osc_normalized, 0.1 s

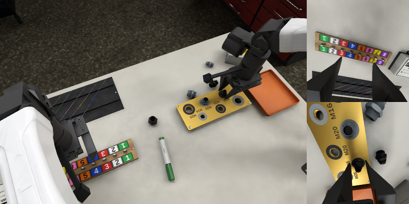R 411 -164 32, 0 1 -100, 99 -15 -1, 36. L 415 351 115, 1 5 -100, 5 100 5, 75. Camera 241 217 612, 42 -23 -88, -52 -85 -3

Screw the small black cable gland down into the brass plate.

[-0.002, -0.001, 0.000, -0.001, 0.000, 0.017, 0.04, 0.000, 0.000, 0.000, 0.000, 0.000, 0.000, -1.00]
